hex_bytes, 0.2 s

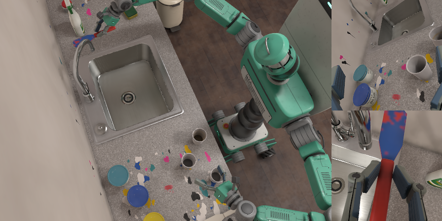R -340 1338 911, -64 68 -35, -47 0 88, 21. L 172 1317 207, -61 28 74, 77 42 47, 116. Base. Camera 2503, 0 94 35, 100 0 0

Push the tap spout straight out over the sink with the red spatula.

789779783800800800FF38018047F9800800800000800800800
